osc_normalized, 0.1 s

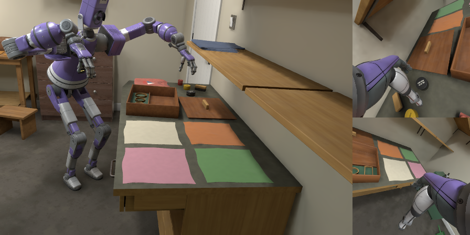R 515 -293 223, 0 0 -100, 100 0 0, 96, tips 15 -12 123, 21 106 124, 4 106 125, -13 107 122. L 579 433 159, 0 0 -100, -100 -9 0, 86, tips 15 2 126, 23 -100 126, 6 -98 125, -11 -40 66. Base. Camera 1690 -1075 585, -56 73 -38, 77 64 9

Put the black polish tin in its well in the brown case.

[0.000, 0.000, 0.000, 0.000, 0.000, 0.000, -1.00, 0.000, 0.000, 0.000, 0.000, 0.000, 0.000, 0.000, 0.000, 0.000, 0.000, 0.000, 0.000, 0.056, 0.011, -0.104, 0.000, 0.000, 0.000, -0.55, 0.001, -0.085, 0.014, -0.001, 0.039, 0.012, 0.000, 0.040, 0.000, 0.008, 0.000, -0.015, 0.000, 0.000, 0.000]
